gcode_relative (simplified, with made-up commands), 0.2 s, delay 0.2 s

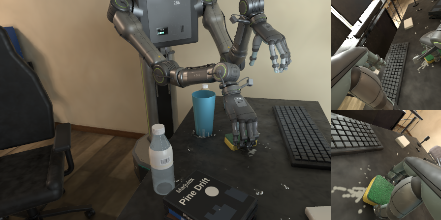R 819 -60 21, 0 -5 -100, 99 -13 0, 55, tips 19 18 149, 25 91 149, 5 90 149, -15 87 145, -33 88 130. L 695 139 232, 0 0 -100, -100 0 0, 114, tips 18 13 147, 25 -124 148, 5 -124 149, -15 -125 145, -33 -123 122. Camera 1369 -561 471, -85 34 -41, 40 91 -8

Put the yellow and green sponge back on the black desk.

T1 G91 G1 X12.9 Y-7.8 Z3.6 A0.1 B-0.4 C0.2 S39.7
